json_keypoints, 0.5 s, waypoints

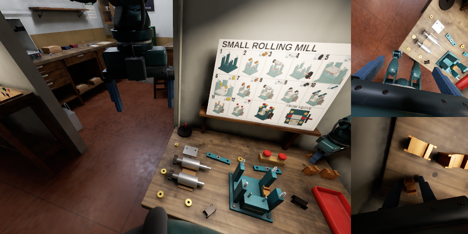R 392 -701 24, 1 0 -100, -17 99 0, 40. L 391 30 378, 0 0 -100, 0 -100 0, 110. Base. Camera 115 -10 547, 78 -9 -61, -12 -99 0
{"right": {"points": [390.7, -701.1, 143.7, 396.8, -730.1, 23.7, 386.8, -671.3, 23.8]}, "left": {"points": [390.5, 30.4, 497.6, 390.9, -35.1, 377.9, 390.9, 94.9, 377.3]}, "base": [0.0, 0.0, 0.000]}

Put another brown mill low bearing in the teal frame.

{"right": {"points": [391.8, -700.4, 142.1, 394.6, -709.9, 22.0, 391.2, -690.2, 22.1]}, "left": {"points": [390.5, 30.5, 497.6, 390.9, -35.1, 377.9, 390.9, 94.9, 377.3]}, "base": [0.0, 0.1, 0.000]}
